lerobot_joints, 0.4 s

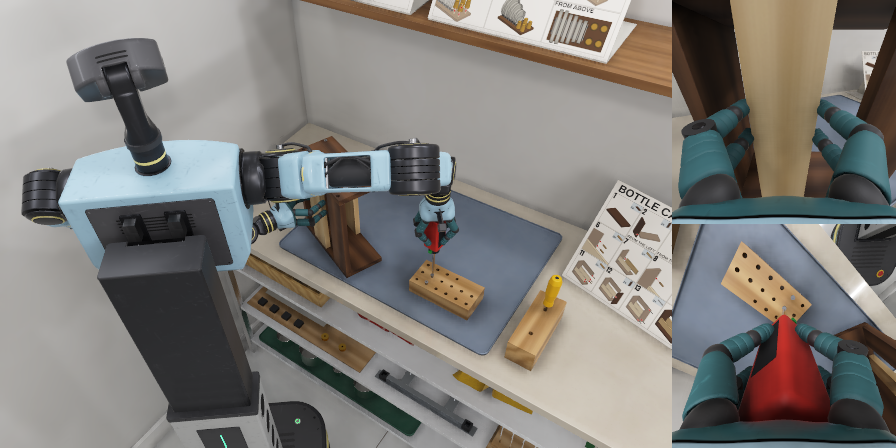R joints 54 123 -96 110 -82 49 74, 190 -577 210, 2 0 -100, 2 100 0, 20, tips 20 -17 129, 19 19 130, -19 16 129, -19 -16 129. L joints 31 -4 -91 62 70 26 56, 386 -274 190, 46 -89 0, -89 -46 0, 62, tips 19 38 130, 19 -40 131, -19 -40 131, -19 38 131. Torso joints 925. Base. Camera -820 -357 1291, 71 2 -71, -5 -100 -8
{"right_j1.pos": 54.4, "right_j2.pos": 123.0, "right_j3.pos": -95.7, "right_j4.pos": 110.3, "right_j5.pos": -82.0, "right_j6.pos": 49.2, "right_j7.pos": 74.3, "right_grip.pos": 18, "right_thumb_x.pos": 19.5, "right_thumb_y.pos": -17.1, "right_thumb_z.pos": 128.7, "right_index_x.pos": 18.6, "right_index_y.pos": 18.9, "right_index_z.pos": 129.7, "right_middle_x.pos": -18.6, "right_middle_y.pos": 16.4, "right_middle_z.pos": 129.3, "right_ring_x.pos": -18.6, "right_ring_y.pos": -15.5, "right_ring_z.pos": 129.3, "left_j1.pos": 31.3, "left_j2.pos": -3.8, "left_j3.pos": -91.1, "left_j4.pos": 62.1, "left_j5.pos": 70.4, "left_j6.pos": 25.5, "left_j7.pos": 56.2, "left_grip.pos": 56, "left_thumb_x.pos": 18.9, "left_thumb_y.pos": 38.3, "left_thumb_z.pos": 130.4, "left_index_x.pos": 18.6, "left_index_y.pos": -40.3, "left_index_z.pos": 131.2, "left_middle_x.pos": -18.6, "left_middle_y.pos": -40.3, "left_middle_z.pos": 131.4, "left_ring_x.pos": -18.6, "left_ring_y.pos": 38.4, "left_ring_z.pos": 131.0, "t1.pos": 925.1, "forward.pos": 0.0, "left.pos": 0.0, "turn_left.pos": 0.0}

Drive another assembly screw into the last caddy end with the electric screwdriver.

{"right_j1.pos": 54.5, "right_j2.pos": 122.1, "right_j3.pos": -97.1, "right_j4.pos": 109.4, "right_j5.pos": -81.5, "right_j6.pos": 47.7, "right_j7.pos": 73.5, "right_grip.pos": 4, "right_thumb_x.pos": 18.8, "right_thumb_y.pos": 13.9, "right_thumb_z.pos": 110.5, "right_index_x.pos": 19.6, "right_index_y.pos": -27.1, "right_index_z.pos": 93.7, "right_middle_x.pos": -18.6, "right_middle_y.pos": -26.8, "right_middle_z.pos": 95.4, "right_ring_x.pos": -18.6, "right_ring_y.pos": 27.9, "right_ring_z.pos": 94.8, "left_j1.pos": 31.2, "left_j2.pos": -4.0, "left_j3.pos": -91.0, "left_j4.pos": 61.9, "left_j5.pos": 70.3, "left_j6.pos": 25.7, "left_j7.pos": 56.2, "left_grip.pos": 43, "left_thumb_x.pos": 18.0, "left_thumb_y.pos": 0.3, "left_thumb_z.pos": 119.4, "left_index_x.pos": 19.6, "left_index_y.pos": 16.7, "left_index_z.pos": 103.2, "left_middle_x.pos": -17.6, "left_middle_y.pos": 16.8, "left_middle_z.pos": 104.5, "left_ring_x.pos": -17.6, "left_ring_y.pos": -16.5, "left_ring_z.pos": 104.0, "t1.pos": 925.2, "forward.pos": -0.1, "left.pos": -0.1, "turn_left.pos": 0.0}
